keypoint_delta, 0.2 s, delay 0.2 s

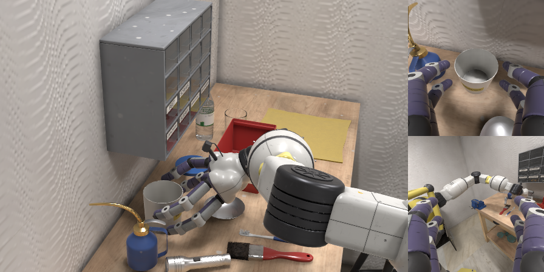R 777 575 1243, -77 7 -64, -61 22 76, 202, tips 29 -117 235, 29 116 235, -29 116 235, -29 -116 235. L -71 898 1232, -84 54 4, 5 0 100, 141, tips 30 83 234, 29 -83 234, -29 -83 234, -29 83 234. Camera 971, 1 49 87, 100 -2 0

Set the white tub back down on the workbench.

R500500500i500500500 L570443500499501501501499492t500500500i500499500m500499500r500501500
